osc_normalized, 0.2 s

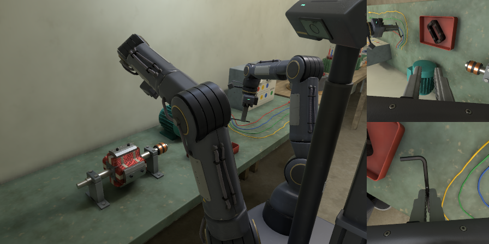R 426 -395 107, 2 16 -99, 57 -82 -12, 4. L 437 43 320, 6 -68 -73, 6 73 -68, 20. Base. Camera -178 607 599, 65 -64 -41, -70 -71 1

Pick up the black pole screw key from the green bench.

[0.021, 0.280, 0.110, 0.125, -0.060, 0.195, 1.00, 0.000, 0.000, 0.000, 0.000, 0.000, 0.000, 0.64, 0.000, 0.000, 0.000]
